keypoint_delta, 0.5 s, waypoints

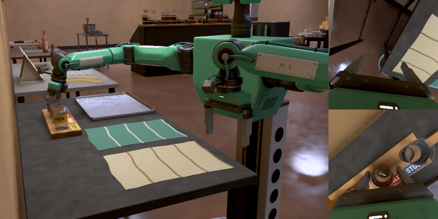R -519 398 1519, -26 97 1, 4 1 100, 78. L 159 300 830, 0 100 0, -63 0 77, 110. Base. Camera 1330, 0 27 96, 100 1 0

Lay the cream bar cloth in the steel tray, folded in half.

R528417477499501506499500497 L488502512523500504475501496 B500500500
